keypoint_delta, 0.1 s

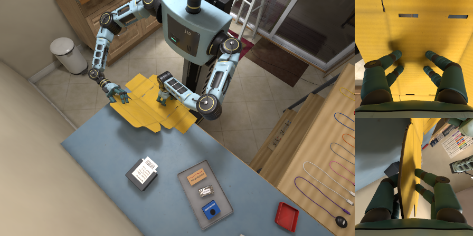R -273 840 433, 72 22 -66, 62 -63 47, 0, tips 18 -5 130, 19 7 130, -19 8 130, -19 -4 131. L -41 945 511, 0 100 -2, -65 -2 -76, 45, tips 18 30 131, 19 -31 131, -19 -31 131, -19 30 131. Base. Camera 963, 3 93 38, 100 -3 0

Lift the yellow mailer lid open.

R521484525496495494498500496t500526482i500463472m500463471r500538466 L495509491515504521509493514t501499500i500501500m500500500r500500500 B500500500
